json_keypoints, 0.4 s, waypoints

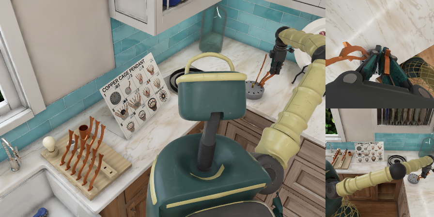R 786 -735 168, -2 -5 -100, -95 31 0, 5. Base. Camera -445 257 1143, 72 -19 -66, -24 -97 1
{"arm": {"points": [788.6, -729.8, 287.6, 798.2, -739.3, 167.7, 774.2, -731.4, 167.8]}, "base": [0.0, 0.0, 0.000]}

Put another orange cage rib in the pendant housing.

{"arm": {"points": [787.1, -729.7, 284.4, 794.2, -738.4, 164.6, 775.2, -732.2, 164.6]}}
